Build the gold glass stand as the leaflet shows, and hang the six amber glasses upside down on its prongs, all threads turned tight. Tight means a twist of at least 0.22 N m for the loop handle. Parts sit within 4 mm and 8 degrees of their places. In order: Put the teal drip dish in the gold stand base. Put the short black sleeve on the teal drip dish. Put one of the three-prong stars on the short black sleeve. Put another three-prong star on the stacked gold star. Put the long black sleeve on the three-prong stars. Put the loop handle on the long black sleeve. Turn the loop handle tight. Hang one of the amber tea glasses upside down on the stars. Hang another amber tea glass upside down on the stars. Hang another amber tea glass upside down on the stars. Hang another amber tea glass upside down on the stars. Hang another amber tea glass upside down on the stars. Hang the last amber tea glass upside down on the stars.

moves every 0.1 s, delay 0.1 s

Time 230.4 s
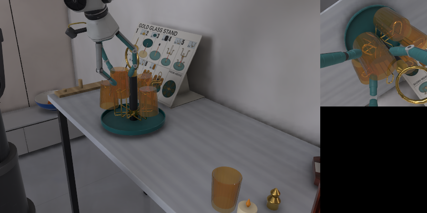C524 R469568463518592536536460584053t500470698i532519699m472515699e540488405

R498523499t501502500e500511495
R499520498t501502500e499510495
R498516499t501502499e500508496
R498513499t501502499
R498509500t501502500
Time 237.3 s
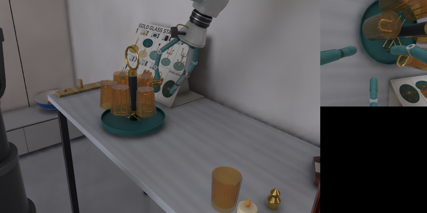C524 R508575472463592511481481596067t500460700i535520700m465520699e557475380

R488498557499461500500
R488499554500463501500
R488502545500468501500
R492510530501478501500
R495517517501487501500e467512531
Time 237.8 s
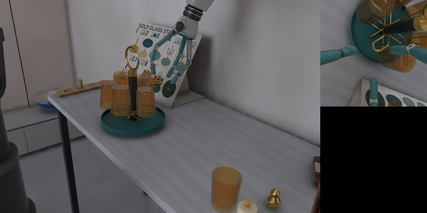C524 R504575492462592492438481576067t500460700i535520700m465520699e539479410

R498521507
R499520502
R499514500
R499507499
R499501499500500499500
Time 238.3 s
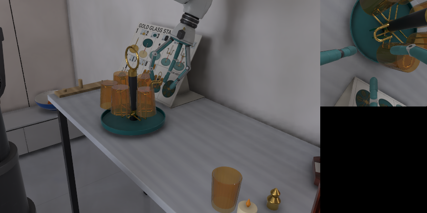C524 R503583496462592488430480569067t500460700i535520700m465520699e530484418

hold
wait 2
R497499501
R495499502
R492499504
R492498504
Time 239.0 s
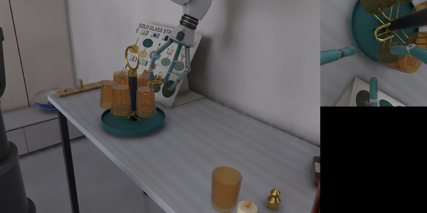C524 R503583496463592488430481569067t500460700i535520700m465520699e529484418

R497497500
R503495495
R505489494
R504482495
R501476497
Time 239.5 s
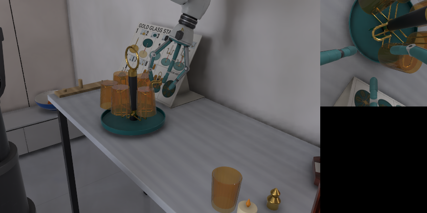C524 R503582496463592488430481569067t500460700i535520700m465520699e530484418

R499475498
R498481499
hold
hold
hold
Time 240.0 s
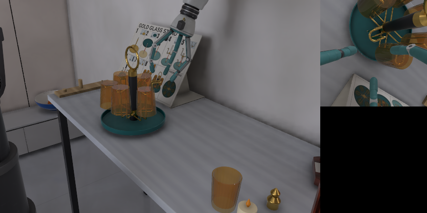C524 R503575496463592488430481569067t500460700i535520700m465520699e533480416

hold
R501499490500498498500t500494500i505503500m495503500
R504500479499496497500t500489500i510506500m490505500e512496489
R510502462498494495500t500488500i510506500m490506500e523491478
R514504447497492494500t500493500
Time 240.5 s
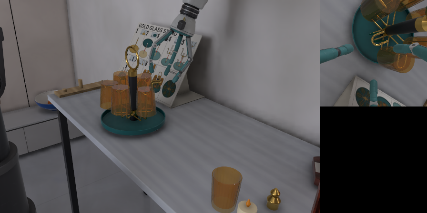C524 R504575492465593486428482567084t500451700i542524700m458524700e534480415

R518505434495490492500
R520506425494488491500i501501500
R520507420493487491500
R520507419493487491500e527492460
R521507419492487491500e524492460
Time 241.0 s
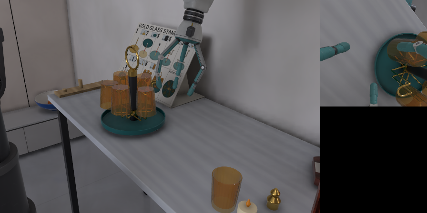C524 R513578465478595476417495556093t500447700i546527700m454527699e547476400

R521507420491486492500e521492461
R521507420491486492500e519495461
R521507419491486492500e517496461
R521507419491487492500
R521507419490487492500
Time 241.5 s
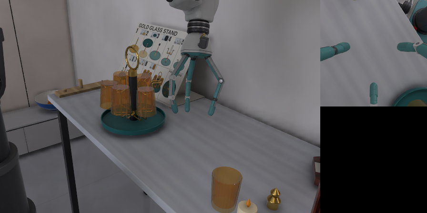C524 R523581431495593463409511539093t500447700i546527700m454527699e556473383

R521508420490488493500
R520508421490488493500
R519508424490489493500
R517507431491489494500
R514505445492491495500e504501474
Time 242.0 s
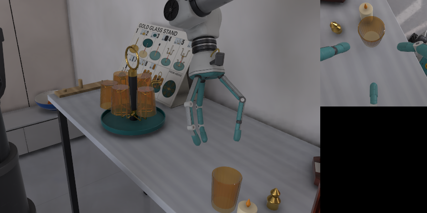C524 R532584399511587452405524522093t500447700i546527700m454527699e561473366

R510503460494494497500e503498481
R505501477e501500489
R502500489498499499500e501499493
hold
hold
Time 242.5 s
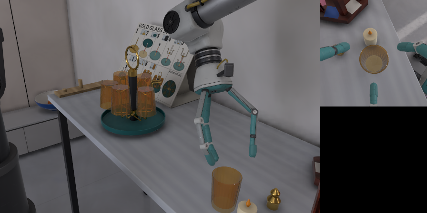C524 R536586386517583447405528513093t500447700i546527700m454527699e562473358

hold
R498507498
R499516497
R499524496
R499527496500499500500
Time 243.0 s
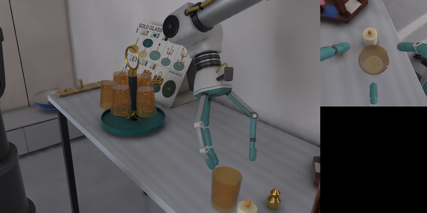C524 R536589385517583447405528513093t500447700i546527700m454527699e561474359

R499526495
R500524495
R500521496
R500518496
R499512497
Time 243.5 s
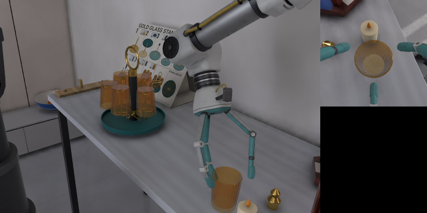C524 R536600383517583447405528512093t500447700i546527700m454527699e560480362

R499506498
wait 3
Rt500503500i498498500m502498500
Rt500505500i496497500m504497500
Rt500505500m504497500
Rt500505500i496498500m505498500
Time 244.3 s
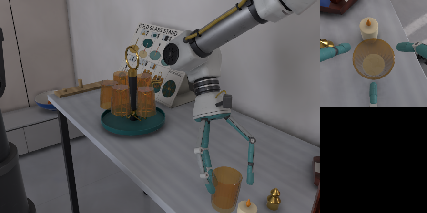C524 R537602383517583447405528512088t500450700i544525700m456525699e560481362

Rt500505500i496498500m505498500
Rt500505500i496498500m504498500
Rt500505500i496498500m504497500
Rt500505500i496498500m504497500
Rt500505500i496497500m504497500
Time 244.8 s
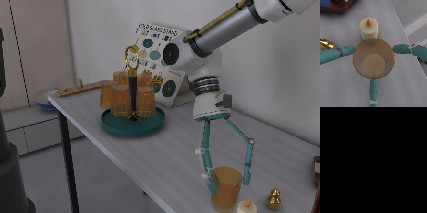C524 R537601383517583447405528512073t500458700i538522700m463522699e560481362

Rt500505500i496497500m504498500
Rt500505500i496497500m505498500
Rt500500499i499500500m500501500
Rt500506498i491496498m508495498
Rt500513497i483491496m516490496
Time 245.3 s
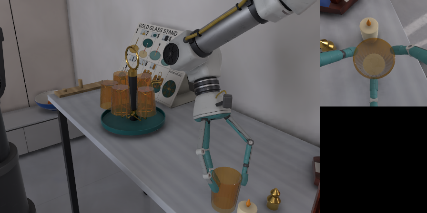C524 R537601383517583447405528512065t500462700i535520700m466520700e560481362

Rt500518496i477487494m522486494
Rt500517497i479487495
Rm521488495
hold
Ri479486495
hold
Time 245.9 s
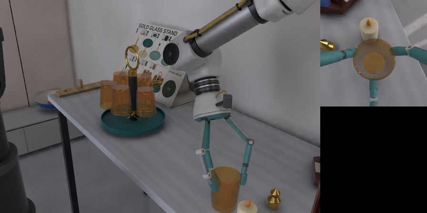C524 R537601383517583447405528512060t500465699i532519699m468518699e560481362

hold
R499491500
R498482501500500501500
R494472505504498507500
R489467510509495514500
R483470517516490524500t500515497i480485494m519490495
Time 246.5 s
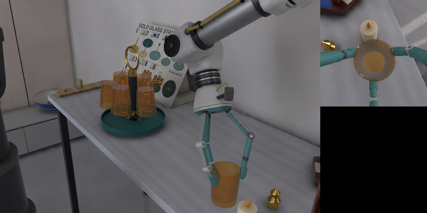C524 R535595385513586450403522511059t500465699i532519699m469517699e561477357

R479477523521487531500
R476485526525485535500
R475491528527484536500
R475495528530484535500
R476498528532484534500
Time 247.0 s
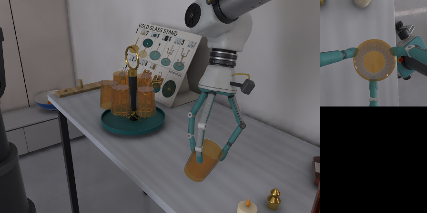C524 R525590395482596477402480494059t500465698i532519699m469517699e562471341

R477504526534484533500i480484494m519491495
R477509526535485531500
R479516524535486528500
R481521524535488526500
R483524521533490522500m516491496e498530518
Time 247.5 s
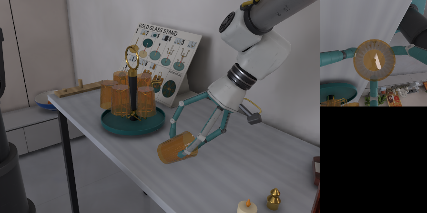C524 R512594409440579513426451454058t500465699i533518699m471517698e561472334

R485524519530492519500e496538519
R485520516526494516500e492545509
R488514512519496512500e489545497
R490508508514497508500e486544486
R494505503509498505500e485538480
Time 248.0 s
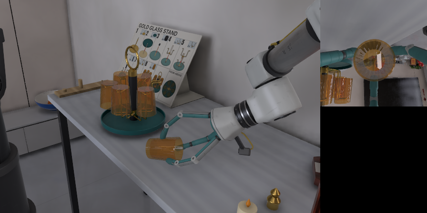C524 R507600417423557530441456433058t500465699i533518699m471517698e558488336

R497503500505499503500e488528483
hold
hold
hold
Ri480484494
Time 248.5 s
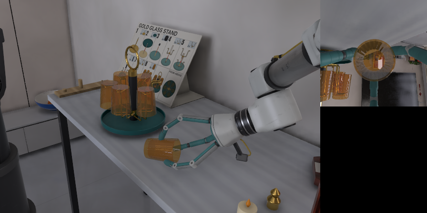C524 R506601417422553532443457430058t500465699i533518699m471517698e555495332

hold
R498502502502499502500e493515497
R498508502503499505500t501515497m515490496e482536491
R498514501504499508500e472552488
R499516498503500507500e470552488
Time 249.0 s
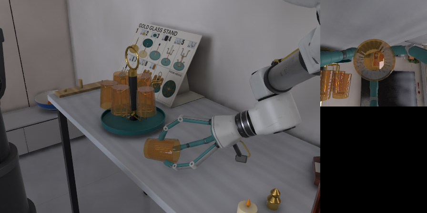C524 R506602418420550532445457429058t500465699i533518699m472517698e554498331

R500516497502500505500t501516497i479484494m514491496e474542493
Re483526497
R499505499
hold
hold
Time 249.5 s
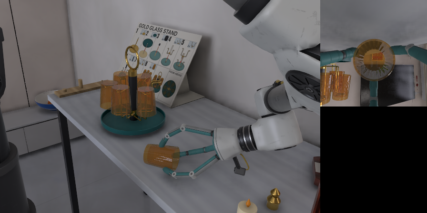C524 R506607418417545533447456428058t500464699i533517699m471517698e545513328

Rt501516497m513491497
hold
Rt500508499i489492498m507496499
Rt500501500i500500501m501500500
Rt500499500i501500500m499501500
Rt500499500i501500500
Rt500498500i501500500m498501500
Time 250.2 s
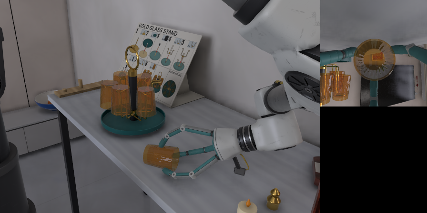C524 R506607418417545533447456428061t500463699i535519700m471518699e545513328

Rt500498500i501501500m497501500
Rt500491500i507505499m490505500
Rt500486500i511508499m486508500
Ri508506500m488507501
hold
